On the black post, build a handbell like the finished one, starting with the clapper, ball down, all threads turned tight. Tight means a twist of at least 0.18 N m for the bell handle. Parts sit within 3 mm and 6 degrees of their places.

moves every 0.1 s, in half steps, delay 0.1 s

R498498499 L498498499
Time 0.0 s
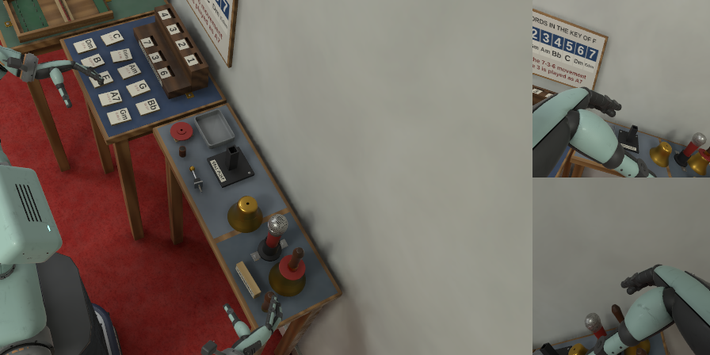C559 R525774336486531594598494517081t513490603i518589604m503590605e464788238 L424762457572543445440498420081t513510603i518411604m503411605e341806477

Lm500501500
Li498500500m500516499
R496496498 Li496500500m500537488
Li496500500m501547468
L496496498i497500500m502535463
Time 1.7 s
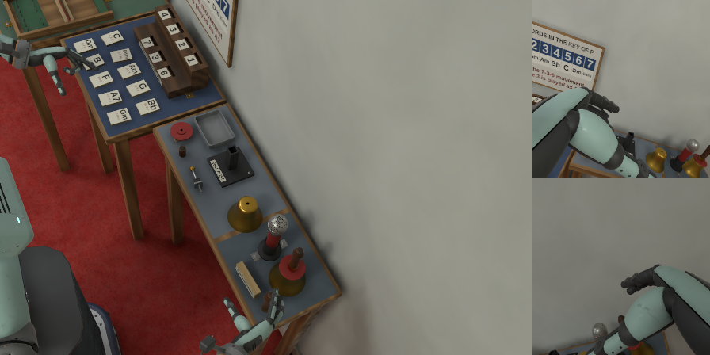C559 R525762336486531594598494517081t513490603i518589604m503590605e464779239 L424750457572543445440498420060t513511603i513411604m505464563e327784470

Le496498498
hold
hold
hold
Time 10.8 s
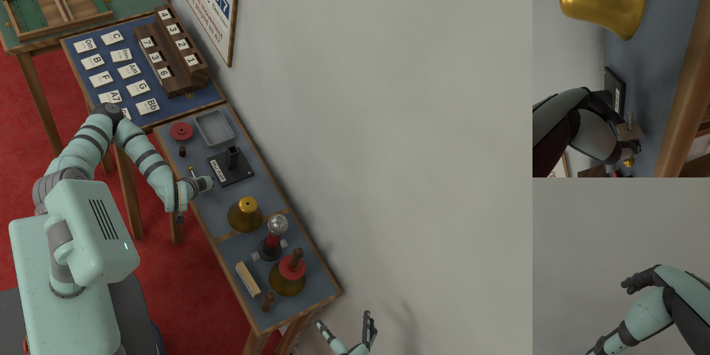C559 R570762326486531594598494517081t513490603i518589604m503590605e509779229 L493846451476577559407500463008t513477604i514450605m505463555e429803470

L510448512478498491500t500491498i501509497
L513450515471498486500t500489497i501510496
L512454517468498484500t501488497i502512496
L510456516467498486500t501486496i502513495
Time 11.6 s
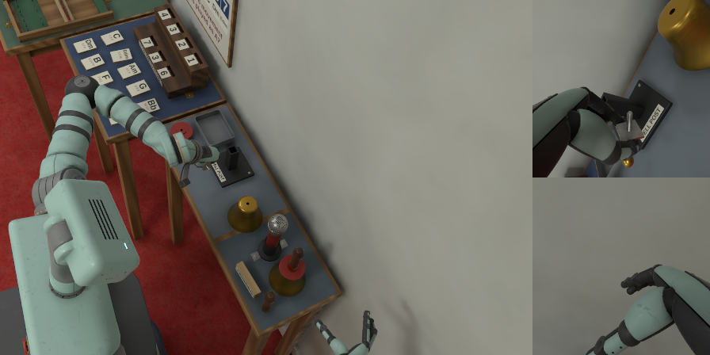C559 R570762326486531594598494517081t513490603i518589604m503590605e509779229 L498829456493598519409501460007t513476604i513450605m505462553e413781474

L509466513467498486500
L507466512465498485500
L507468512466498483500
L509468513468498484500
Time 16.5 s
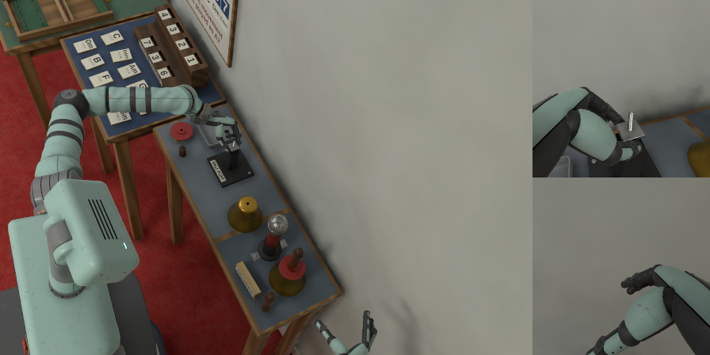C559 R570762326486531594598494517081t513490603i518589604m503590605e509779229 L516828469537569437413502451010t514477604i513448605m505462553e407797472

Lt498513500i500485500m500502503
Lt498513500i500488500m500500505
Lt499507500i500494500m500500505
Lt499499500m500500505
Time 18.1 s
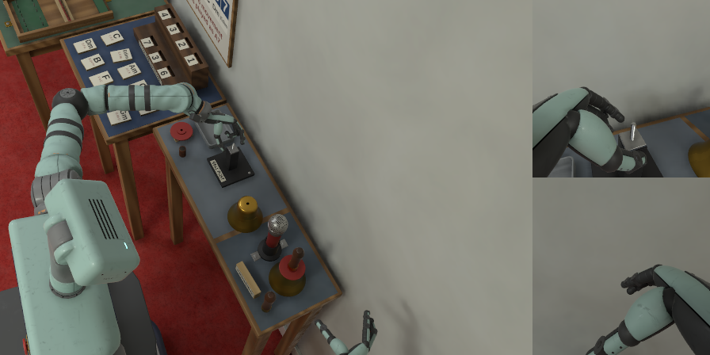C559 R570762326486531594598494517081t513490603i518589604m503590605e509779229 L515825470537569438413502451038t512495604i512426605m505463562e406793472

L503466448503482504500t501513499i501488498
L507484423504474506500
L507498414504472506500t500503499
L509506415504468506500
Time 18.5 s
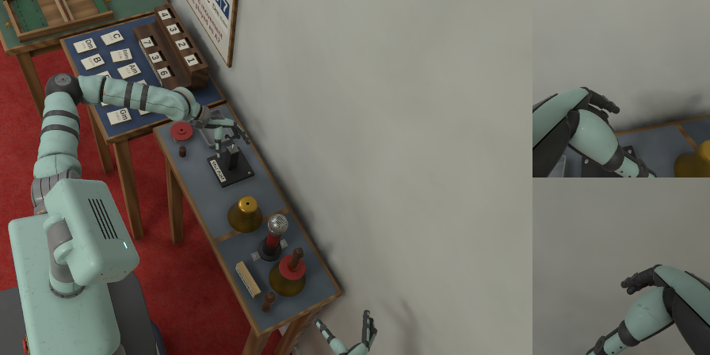C559 R570762326486531594598494517081t513490603i518589604m503590605e509779229 L517820457542572445421500438060t513510603i513411604m505463562e406781473

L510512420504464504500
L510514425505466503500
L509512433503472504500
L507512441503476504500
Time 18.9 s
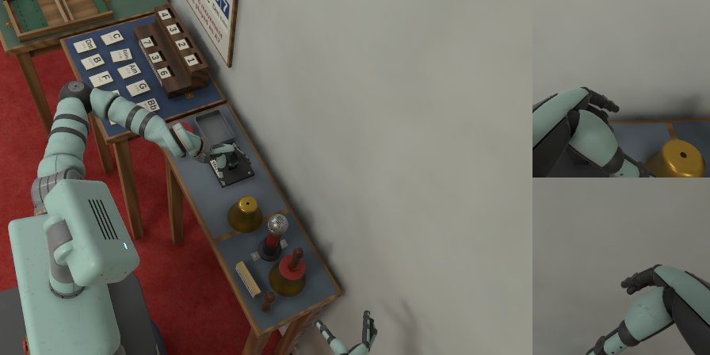C559 R570762326486531594598494517081t513490603i518589604m503590605e509779229 L520823440552575459439500421061t513510603i513411604m505463562e417796473

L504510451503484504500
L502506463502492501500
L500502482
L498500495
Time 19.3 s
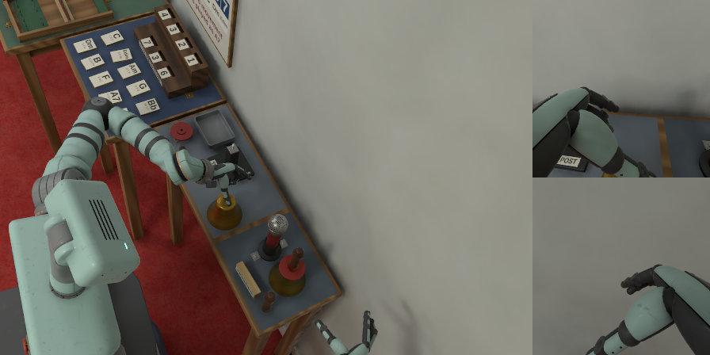C559 R570762326486531594598494517081t513490603i518589604m503590605e509779229 L521825431555577466447500415061t513510603i513411604m505463562e426803470

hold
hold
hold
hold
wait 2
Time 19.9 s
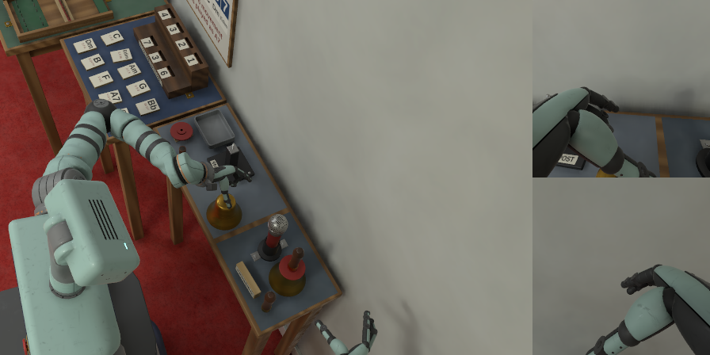C559 R570762326486531594598494517081t513490603i518589604m503590605e509779229 L521826431554577466447500415061t513510603i513411604m505463562e426803470

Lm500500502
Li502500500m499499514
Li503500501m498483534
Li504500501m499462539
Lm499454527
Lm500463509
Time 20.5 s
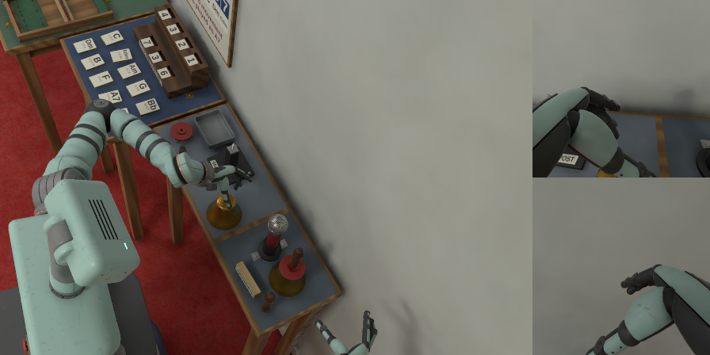C559 R570762326486531594598494517081t513490603i518589604m503590605e509779229 L521826431554577466447500415073t513510603i517410604m503440602e426803470

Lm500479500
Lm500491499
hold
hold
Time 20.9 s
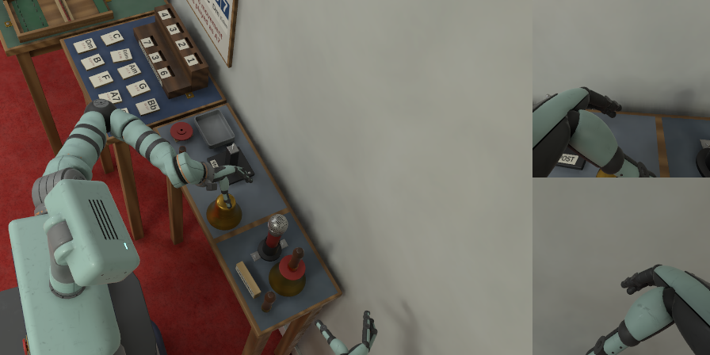C559 R570762326486531594598494517081t513490603i518589604m503590605e509779229 L521826431554577466447500415081t513510603i517412605m503411605e426803470

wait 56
L484498505500510500500
L471498510500520500500
L468496511500526500500
L468498511500530500500
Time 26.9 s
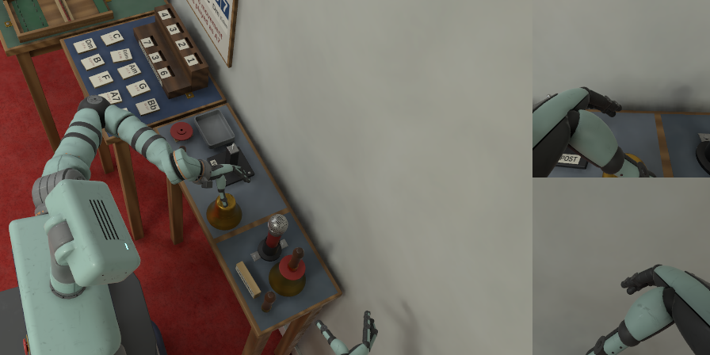C559 R570762326486531594598494517081t513490603i518589604m503590605e509779229 L517826432551577461439500421081t513510603i517412605m503411605e417797472

L471498510500530500500
L471496510500528500500
L471496508498524499500
L474498507498520499500
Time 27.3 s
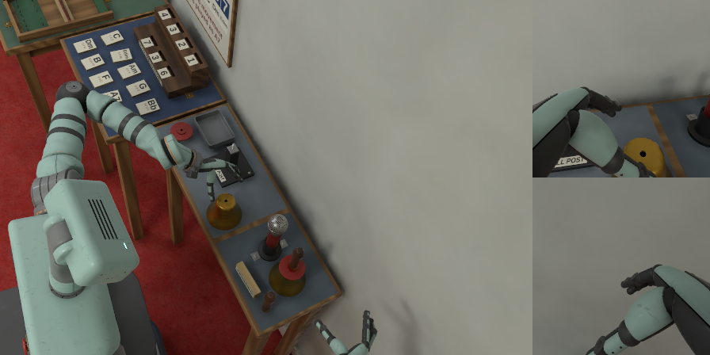C559 R570762326486531594598494517081t513490603i518589604m503590605e509779229 L512826434542577452425500434081t513510603i517412605m503411605e409789473

L485496504500512500500
hold
hold
hold
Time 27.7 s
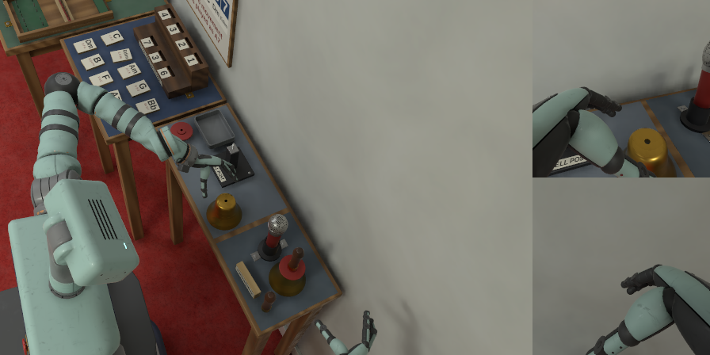C559 R570762326486531594598494517081t513490603i518589604m503590605e509779229 L508826434537577448419500442081t513510603i517412605m503411605e405782473

hold
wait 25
L501512494t500495502i500504501m500505500
L506526487
L510532485t500495501i500502500m500501500
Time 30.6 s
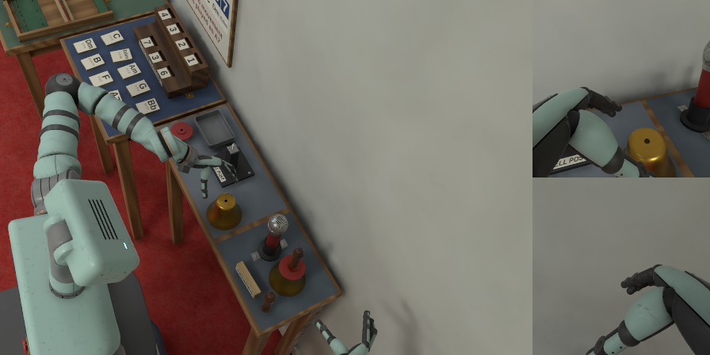C559 R570762326486531594598494517081t513490603i518589604m503590605e509779229 L509828433537577448419500442081t513509604i517416606m503413605e406787473

L508532484t500492501m500499500
L508526484t500499500i500495499m500502500
L507522486t500498500i500496499m500502500
L506516487t500492501i500501500m500505500
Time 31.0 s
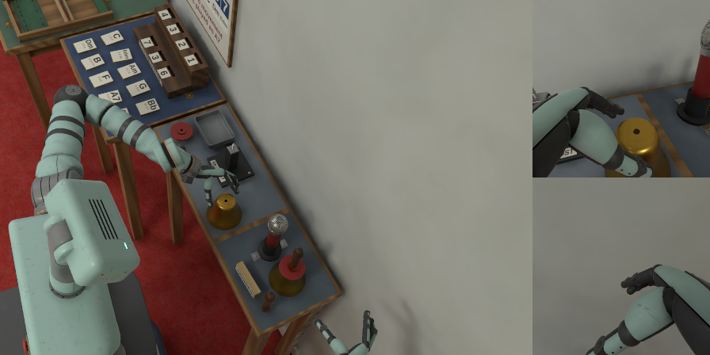C559 R570762326486531594598494517081t513490603i518589604m503590605e509779229 L511835430537577448419500442074t513503605i517418606m503415605e409796472

L503512490t500501500i500499499m500501500
L501506494t500504499i501497499
Lt500506499
hold
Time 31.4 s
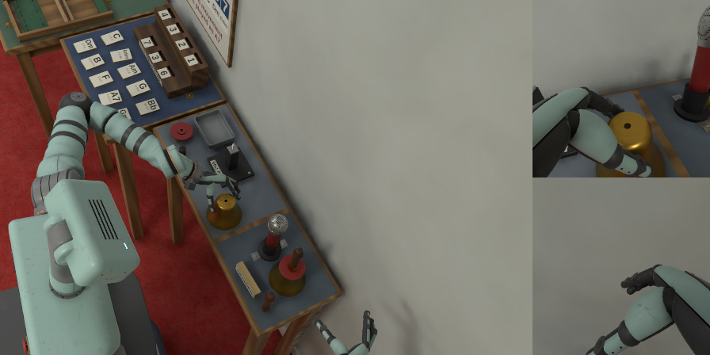C559 R570762326486531594598494517081t513490603i518589604m503590605e509779229 L512838428537577448419500442072t513503605i518419607m503417605e410799471

L497496501
Lt500497500i500497499m500503500
Lt500491500i500503499m500509500
Lt500488500i500507499m500512500
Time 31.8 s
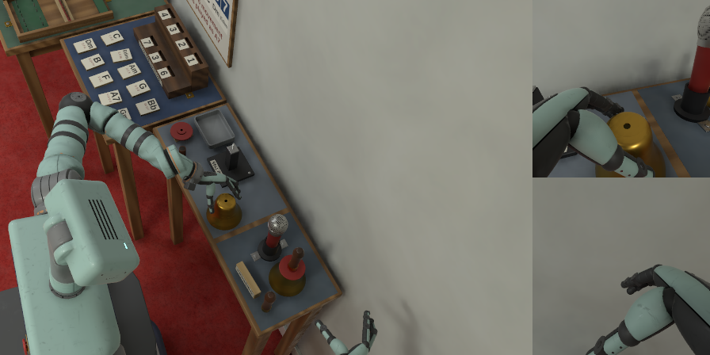C559 R570762326486531594598494517081t513490603i518589604m503590605e509779229 L512837428537577448419500442072t513503605i518418606m504418605e410799471

Lt500489500i500507499m500512500
Lt500489500i500508499m500512500
Lt500501500i500511500m500499500
Li500511500
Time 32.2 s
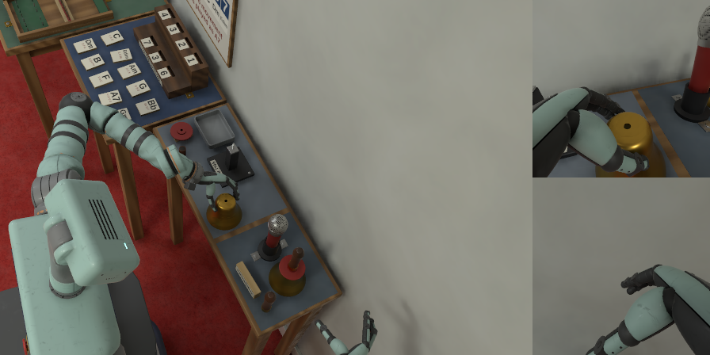C559 R570762326486531594598494517081t513490603i518589604m503590605e509779229 L512837429537577448419500442053t513493605i518428605m504427606e410799471

Lt500487499i500504500m500505499
Lt502471496i499511499m500510499
Lt503461491i499518497m500513498
L500496500t503464491
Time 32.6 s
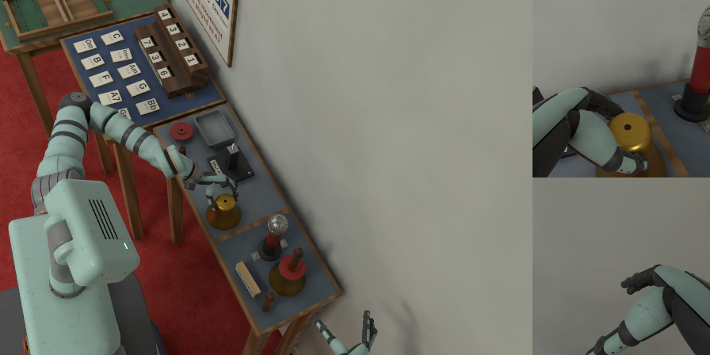C559 R570762326486531594598494517081t513490603i518589604m503590605e509779229 L512837428537577448419500442051t513493605i518430606m503428605e410799471

L501486503t503464490i499521496m500514497
L500472504e505470507
L500456509498496499500t503465491e503462508
L498444517500490500500
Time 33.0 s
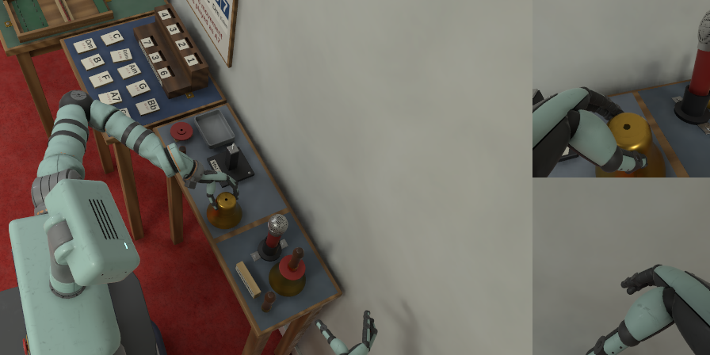C559 R570762326486531594598494517081t513490603i518589604m503590605e509779229 L513834429537577448419500442050t512491605i517429605m503428605e411794472

L497434523500482500500
L499430529500478500500
L500424536501472498500
L502420541501468498500
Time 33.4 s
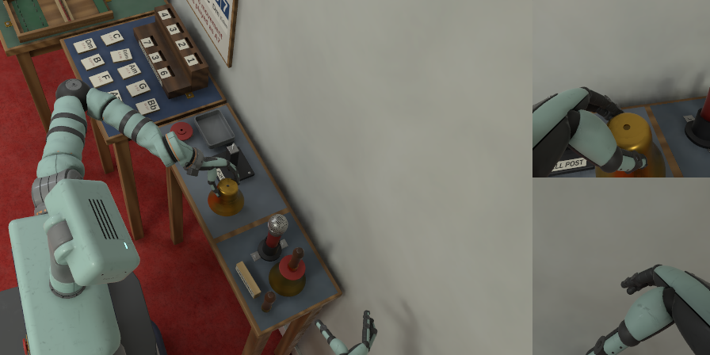C559 R570762326486531594598494517081t513490603i518589604m503590605e509778229 L513822434543577452426499432050t512491605i517430605m503428605e410787473

L502424546500466500500
L500430549500464500500
L501436556501464498500
L502446563500466500500
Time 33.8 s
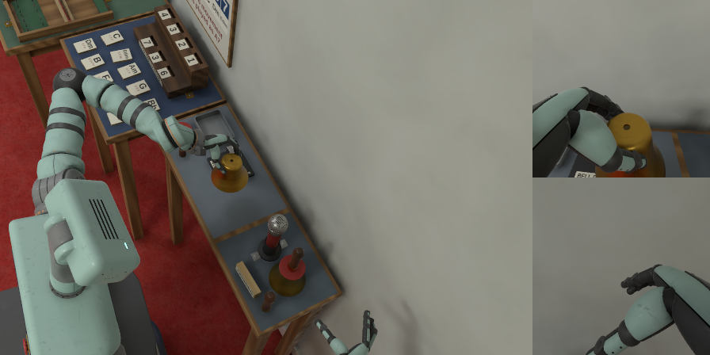C559 R570762326486531594598494517081t513490603i518589604m503590605e509779229 L514805447555576467449499414050t512492605i517430605m503428605e411775473

L502464572500466500500
L501486579501466498500
L501520565501470498500
L500550545502474501500
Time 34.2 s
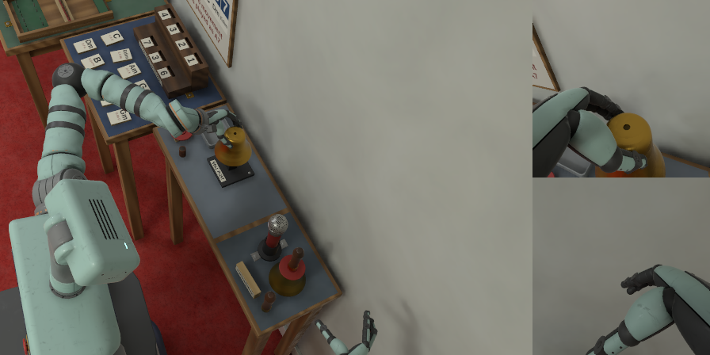C559 R570762326486531594598494517081t513490603i518589604m503590605e509779229 L515800461562576480470499405050t512492605i517430605m503428605e411773473

L499562524502484501500
L498562508500492500500
L496554500
L496544498
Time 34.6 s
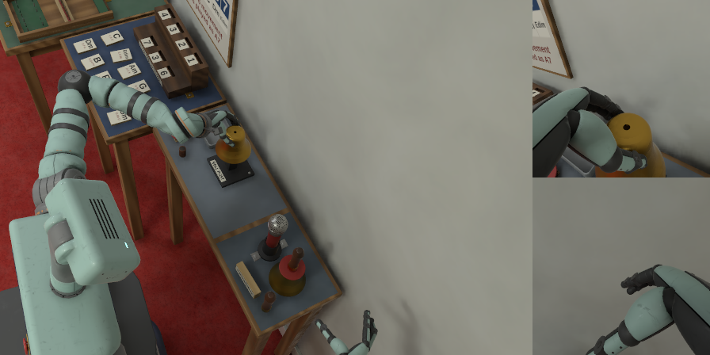C559 R570762326486531594598494517081t513490603i518589604m503590605e509778229 L516814468563576488483499401050t512491605i517430605m503428605e413783474

L496532498
L496522498
L496508498
hold
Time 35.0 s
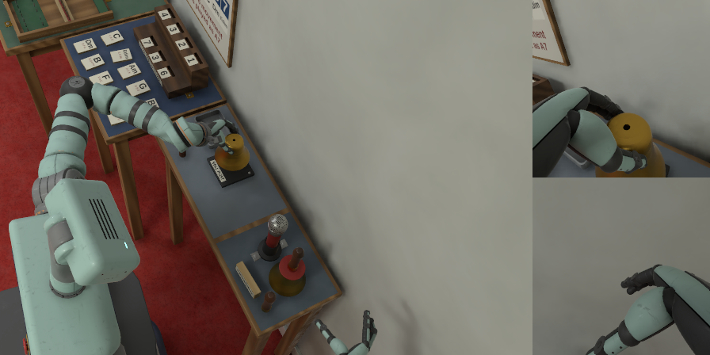C559 R570762326486531594598494517081t513490603i518589604m503590605e509778229 L516822468563576489483499401050t512491605i517430605m503428605e413786474

hold
hold
hold
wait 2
L498494499503500499500
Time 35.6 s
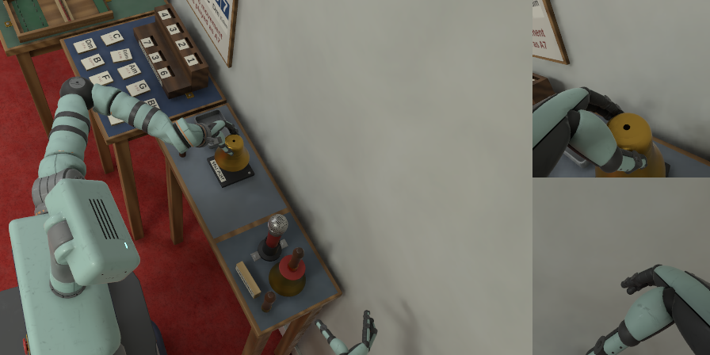C559 R570762326486531594598494517081t513490603i518589604m503590605e509779229 L516822468563576489483499401050t512491605i517430605m503428605e413786474

L497496496504500500500
L498500495
L497502496
L496504498
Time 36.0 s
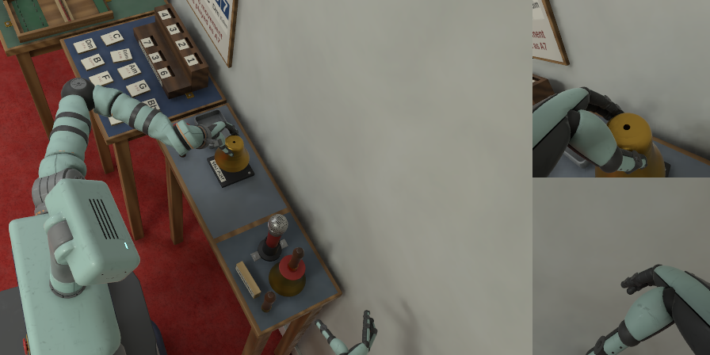C559 R570762326486531594598494517081t513490603i518589604m503590605e509779229 L516823468563577490483501401050t512492605i517430605m503428605e414787474

L496506498
L496506498
L498504499
L498504499
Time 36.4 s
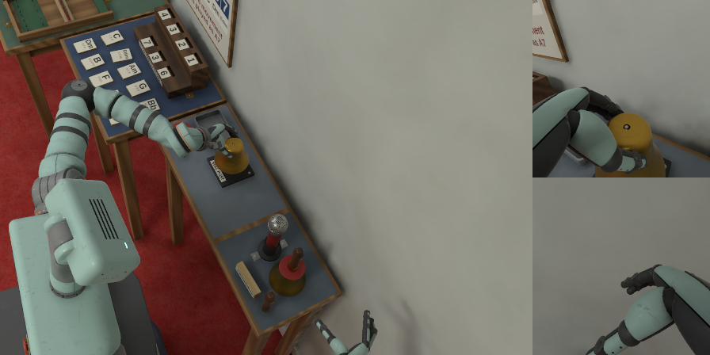C559 R570762326486531594598494517081t513490603i518589604m503590605e509779229 L516825468563577490483501401050t512492605i517430605m503428605e414789473

L496506498
L496506498
L496506500
L496506500
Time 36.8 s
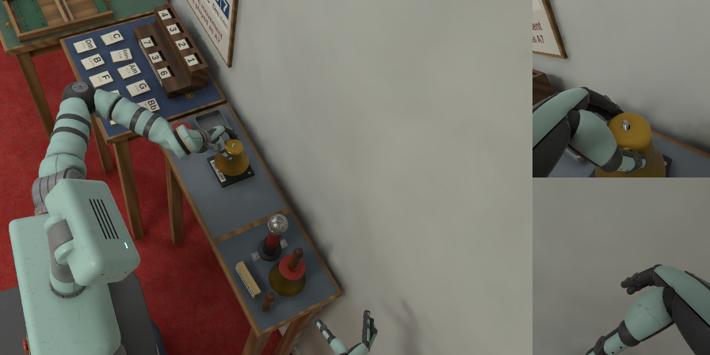C559 R570762326486531594598494517081t513490603i518589604m503590605e509778229 L516828468563577490483501401050t512492605i517430605m503428605e413791473

L496506498
L498504499
L498500499
hold
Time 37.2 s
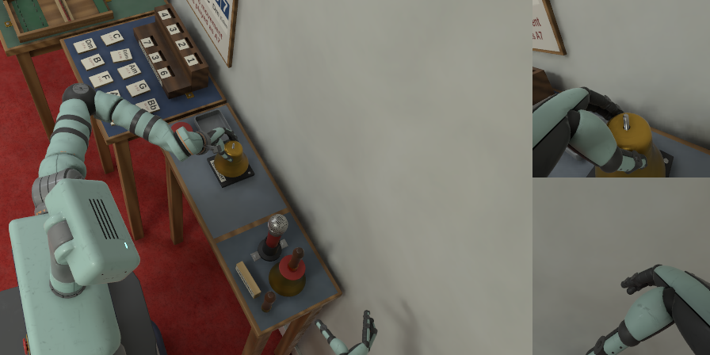C559 R570762326486531594598494517081t513490603i518589604m503590605e509779229 L516830468563577490483501401050t512492605i517430605m503428605e413792473

hold
Lt503470494i500518498m501512498
L496494498t501487499i500508500m500505500
L496492498t500501500i500499500m500499500
L494488499t500501500i500499500m500499500
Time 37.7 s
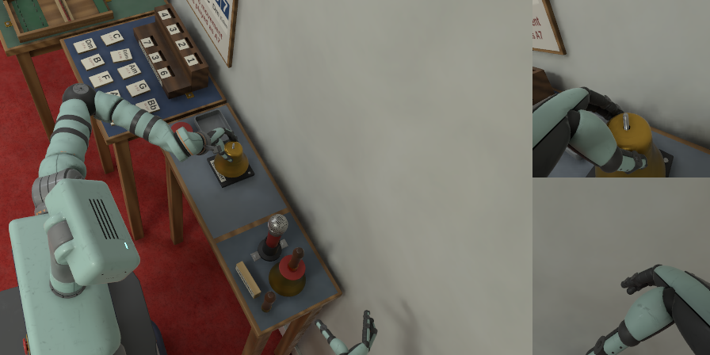C559 R570762326486531594598494517081t513490603i518589604m503590605e509779229 L516830468563577490483501401052t511492605i517429606m503427606e413792473

L488478501t501501500i500498500m500498500
L481470502t501502500i500498500m500498500
L471460506t500504500i500496500m500496500
L457458510t500510500i500490500m500491500e461428498
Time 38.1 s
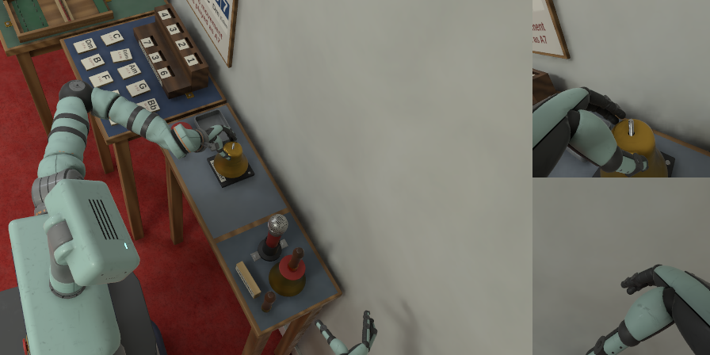C559 R570762326486531594598494517081t513490603i518589604m503590605e509779229 L513825468563577490483501401056t512495605i517427606m503425606e409785473

L437474520t501513500i500489500m501486500e448398488
L421494528t501513498i501490499e446372473
L429506525500498500500i501493498
L446504520
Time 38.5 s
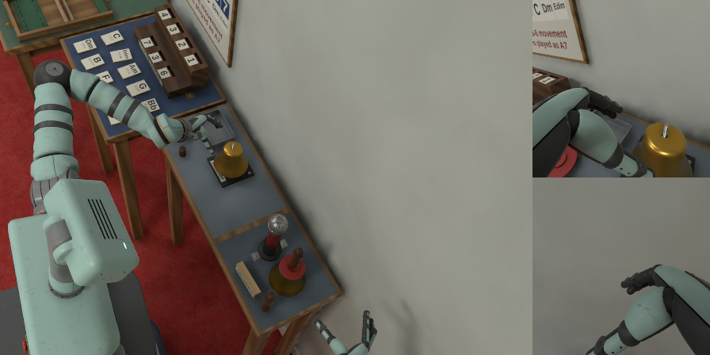C559 R570763326486531594598494517081t513490603i518589604m503590605e509779229 L501821472564576490483501401081t512508604i517414605m503412606e400765470

L453506519499496502500t500501500e489444477
L453506519499494502500e473482487
L456506521500492500500e467506495
L462512519499488502500e470524501
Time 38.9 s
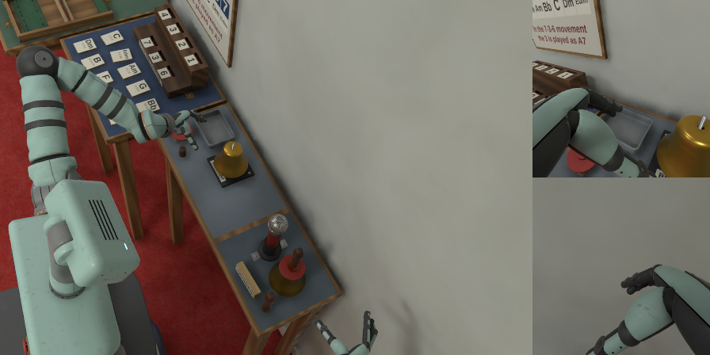C559 R570763326486531594598494517081t513490603i518589604m503590605e509779229 L489823477564576492487501401081t513511603i518414605m504411606e395751464

L470512516499486502500e476530504
L473512514500484500500e483530503
L472512515500484500500e479528501
L466522528499482502500e478536500
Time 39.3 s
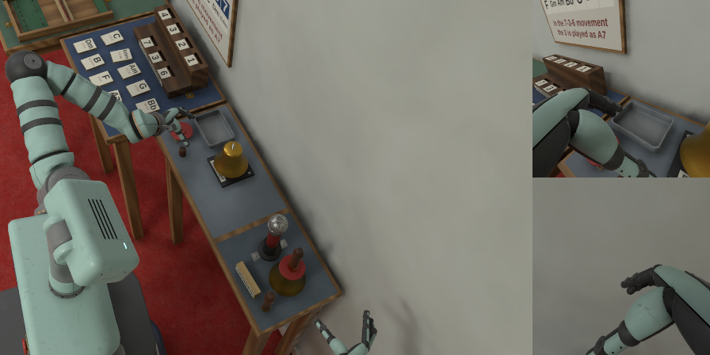C559 R570762326486531594598494517081t513490603i518589604m503590605e509779229 L482826481565576499498501400081t513511603i518414605m504411606e389757464

L456538543499480502500e474544498
L453544546500486500500e476534495
L457540541e483516494
L465530534499498502500e491506496
